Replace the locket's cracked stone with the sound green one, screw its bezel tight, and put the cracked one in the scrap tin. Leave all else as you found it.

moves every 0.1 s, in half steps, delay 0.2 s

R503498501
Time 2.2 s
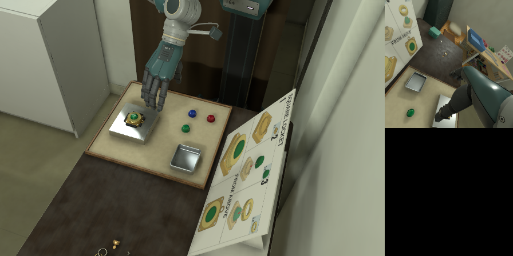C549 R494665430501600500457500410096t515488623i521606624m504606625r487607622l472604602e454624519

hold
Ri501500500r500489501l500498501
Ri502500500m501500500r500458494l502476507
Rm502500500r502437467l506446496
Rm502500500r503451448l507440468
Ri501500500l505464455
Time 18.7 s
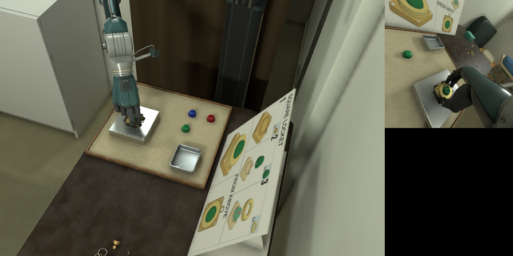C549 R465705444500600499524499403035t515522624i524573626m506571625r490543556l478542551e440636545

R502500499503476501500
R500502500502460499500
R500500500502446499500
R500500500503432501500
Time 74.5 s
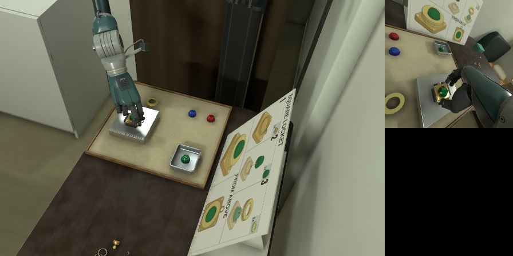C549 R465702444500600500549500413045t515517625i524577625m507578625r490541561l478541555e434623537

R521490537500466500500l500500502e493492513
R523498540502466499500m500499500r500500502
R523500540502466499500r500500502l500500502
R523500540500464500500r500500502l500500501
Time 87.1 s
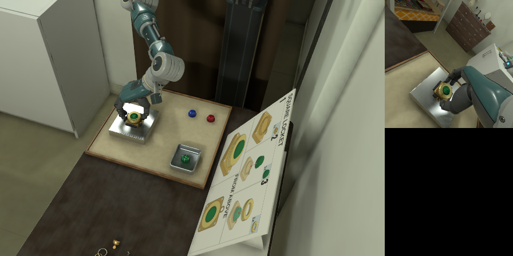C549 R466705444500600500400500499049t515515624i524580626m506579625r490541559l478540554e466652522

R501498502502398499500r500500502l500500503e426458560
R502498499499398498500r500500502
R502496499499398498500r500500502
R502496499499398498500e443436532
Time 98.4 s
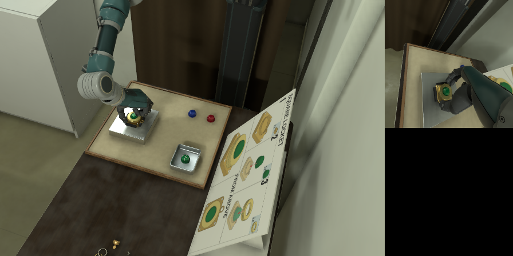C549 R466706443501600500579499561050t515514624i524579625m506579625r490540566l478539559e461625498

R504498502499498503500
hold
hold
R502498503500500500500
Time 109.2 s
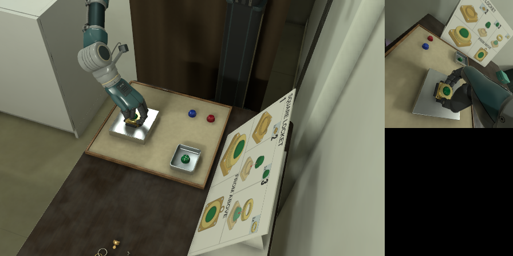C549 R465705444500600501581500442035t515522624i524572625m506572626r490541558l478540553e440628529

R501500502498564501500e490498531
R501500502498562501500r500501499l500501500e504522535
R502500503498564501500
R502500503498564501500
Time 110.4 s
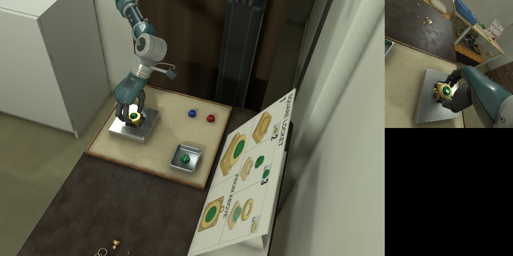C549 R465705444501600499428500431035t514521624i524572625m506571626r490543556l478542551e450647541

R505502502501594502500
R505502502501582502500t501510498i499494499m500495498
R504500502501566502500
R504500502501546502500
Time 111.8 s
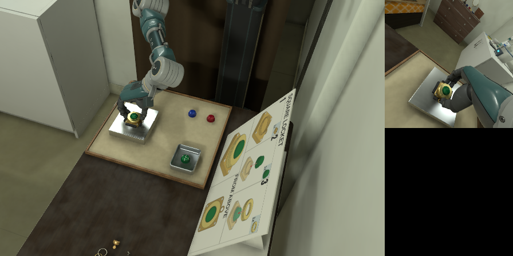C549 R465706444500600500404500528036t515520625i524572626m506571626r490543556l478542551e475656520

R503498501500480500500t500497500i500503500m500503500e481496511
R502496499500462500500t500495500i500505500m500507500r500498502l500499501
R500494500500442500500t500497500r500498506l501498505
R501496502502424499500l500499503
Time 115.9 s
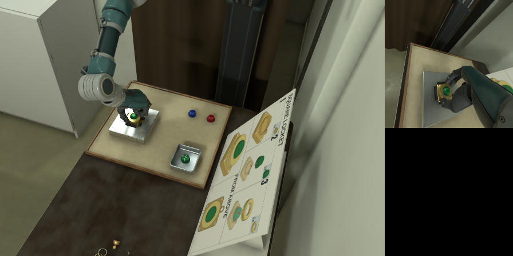C549 R466706443501600500578499563036t515521624i524573625m506572625r490540566l479539559e463625497

R501498502500528500500i499490498r500500497l501501498
R501498502500546500500l500500498e466502533
R501498502499566503500r500500497l500500498
R502498503498584501500l500500498
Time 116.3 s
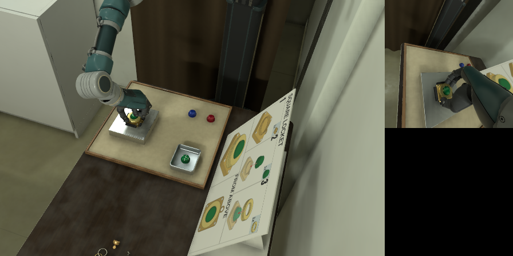C549 R466706443501600500586499551035t515522624i524573626m506572625r490540561l479540555e461626499

R501498502498598501500r500501497l500501498e432512596
R499498503498604501500
R499498503498604501500
R499498503497596499500r499501499l500501499e458496584
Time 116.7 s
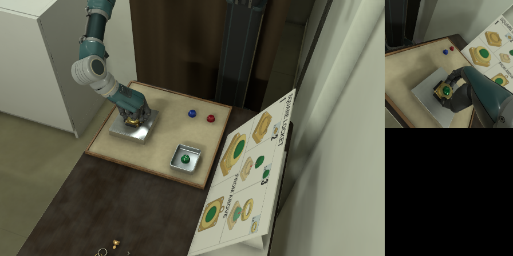C549 R465706443499600501599501489034t515522624i524572625m506571625r490541558l479540553e447628515

R499500503496588500500
R501500502497580502500
R502500503498574501500r500501499
R504500502500568500500e498514538
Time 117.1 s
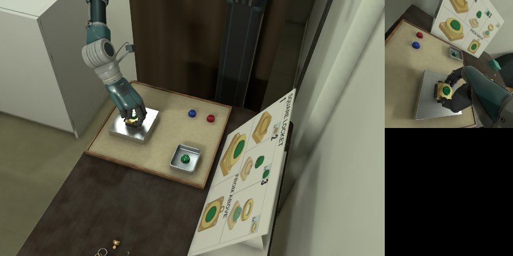C549 R465706443500600500570500428035t515522624i524572625m506571625r490542557l478541552e438627532

R504500502500568500500e517548546
R504500502498572501500e535572549
R505500502498574501500e552588544
R504502502498576501500e563586531
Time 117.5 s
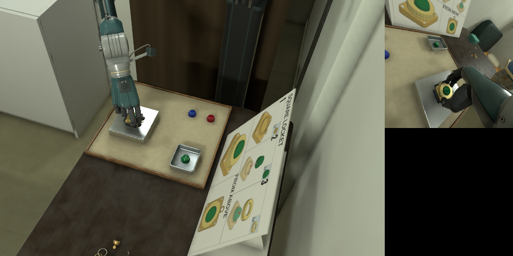C549 R465706444501600501525501403034t515522624i524572625m506571625r490542556l478541551e437630541

R501502502499580503500
R501500502499578503500
R504500502501572502500
R504500502501562502500
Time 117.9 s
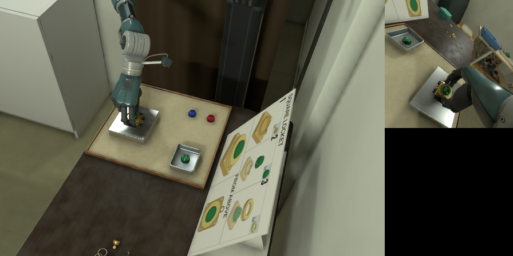C549 R465706444501600500469500405035t514522624i524572625m507571625r490542556l478541551e449647548

R504500502501552502500t505517496i498491498l500500499
R504500502501546502500
R504500502501540502500
R504500500501534502500e523512476
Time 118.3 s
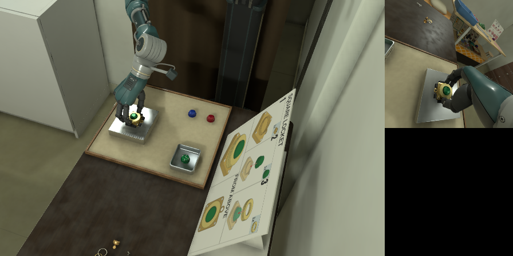C549 R465706444500600500432500427034t513522624i524572625m507571625r490542556l478542551e459656545

R506500499500530500500
R504500500500520500500t507517496i498490498r500501500
hold
Rt509517496
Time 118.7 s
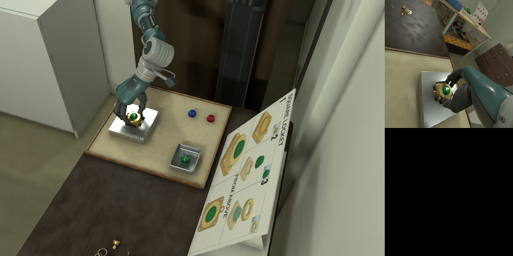C549 R465706444500600500416500445034t512523624i524572625m507571625r490543556l478541551e465659541

hold
hold
R504500500500506500500t510517496
R504500500500514500500
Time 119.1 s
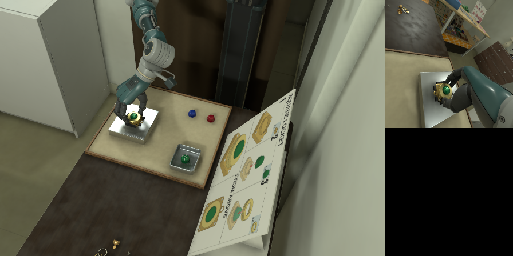C549 R465706444500600500416500446034t512523624i524572625m507571625r490543556l478541551e466659540

R504500500500518500500
R504500500500518500500
R504500500500514500500
hold
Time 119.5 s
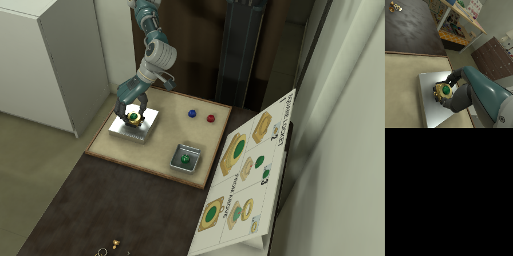C549 R465706445500600500411500454034t513523624i524572625m507571625r490543556l478541551e468660539

Rt511517496
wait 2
R503500498500510500500
R503500498500518500500
R503500498500520500500
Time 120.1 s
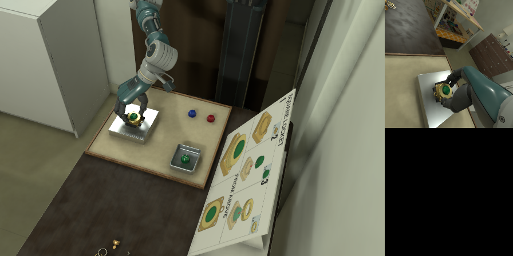C549 R465706445500600500410500457034t513523624i524573625m507571625r490543556l478541551e469660538

R504500500500518500500
hold
R503500501501506502500
hold
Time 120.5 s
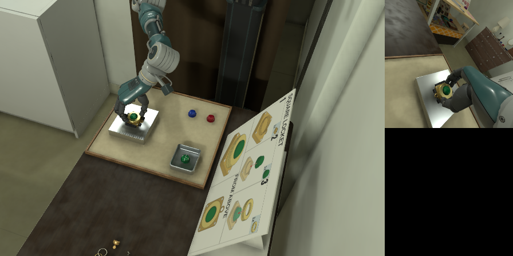C549 R465706444501600500405501468035t517522624i524572625m506571625r490543556l478541551e472661535

hold
R501500502500508500500t504517496m499491497
R501500502500516500500
R501500502500518500500
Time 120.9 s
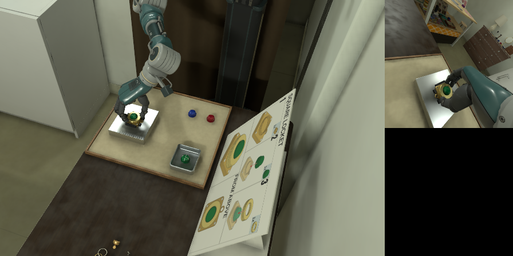C549 R465706444500600500405500470035t518522624i524572625m506571625r490543556l478541551e473661534

R501500502498518501500
hold
R503500501500506500500
hold
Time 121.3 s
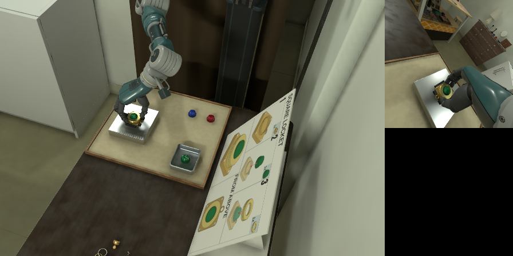C549 R465706444500600500402500481035t516522624i524572625m506571625r490543556l478541551e475662532

hold
R502500499500498500500t503512498i498493499m500495499
R502500499500496500500t501504500i499498500m500499500
Rt500499500i500501500m500501500
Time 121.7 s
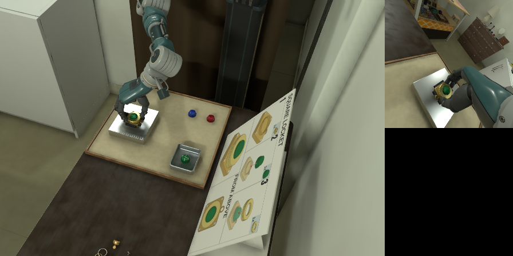C549 R465706444500600500401500483034t517522624i524572625m505570625r490543556l478541551e476662532

R503500501t501499500i501502500m500501500
Rt501499500i500502500m500502500
R503498501t501498500i500503500m500502500
R503488501500494500500t500494500i500507500m500507500r500499502l500499501
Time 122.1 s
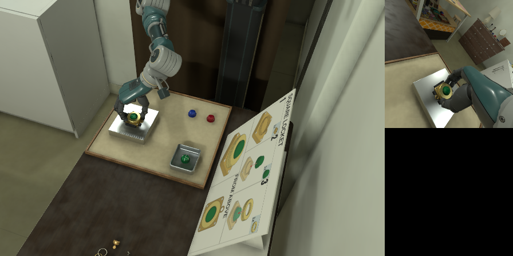C549 R465706444500600500402500481038t516520625i524574625m505572625r490543556l478541551e475662532

R503474501500486500500t499489500i500513500m500512500r500498503l500499503
R501462502500480500500t499485500i500515500m501516500r500498506l501498506e473488509
R503456505500478500500t499489500i500509500r500500504e467486511
R510452517500474500500r500499503
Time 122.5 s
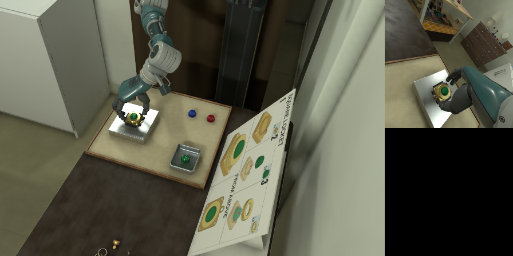C549 R465703444500600500403500474057t516511625i524585626m505582625r490542559l478540553e474661533

R516448532500468500500r500500502l500500502
R520446544500466500500r500500502
R522446547500464500500r500500502l500500502
R521448545502466499500r500500502
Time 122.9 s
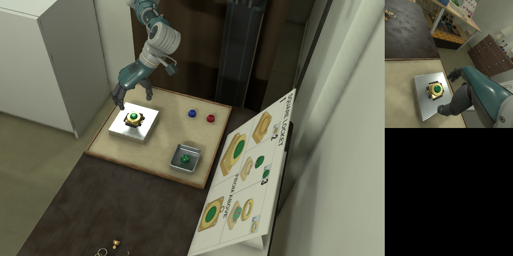C549 R467692449500600500411500455073t515503625i524590626m506591625r490541563l478539557e467659539

R519452542502468499500l501500502
R516462532500476500500r500499501
R513474523500484500500r500499501
R509488511502492499500
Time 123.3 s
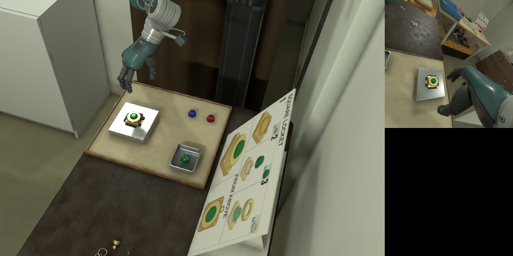C549 R471681459500600500425500434073t515503625i524590626m506591625r490541565l479539560e459656549

hold
hold
hold
R503498501
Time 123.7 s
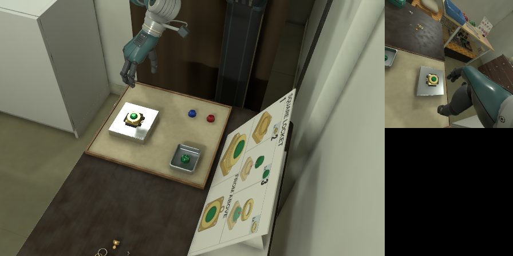C549 R472679461500600500428500430073t515503625i524590626m506591625r490540566l479539560e457655551

hold
R502498499
hold
hold
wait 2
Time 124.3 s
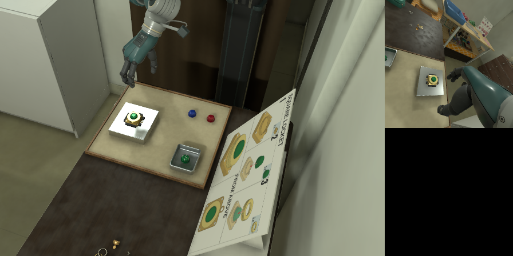C549 R472679460500600500428500430073t515503625i524590626m506591625r490540566l479539560e457655551

hold
hold
hold
hold
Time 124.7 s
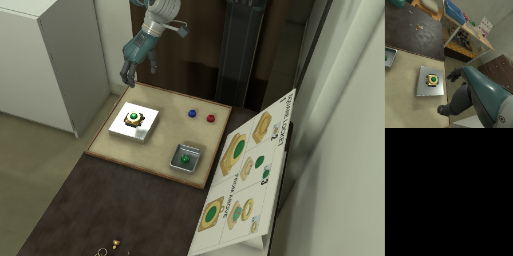C549 R472679460500600500428500430073t515503625i524590626m506591625r490540566l479539560e457655551

hold
hold
hold
hold
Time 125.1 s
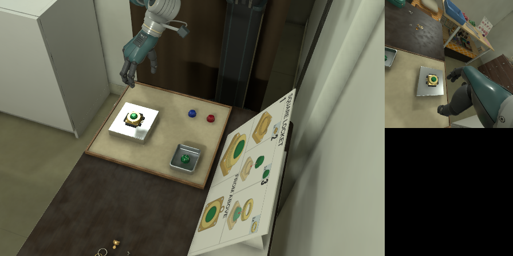C549 R472679460500600500428500430073t515503625i524590626m506591625r490540566l479539560e457655551

done
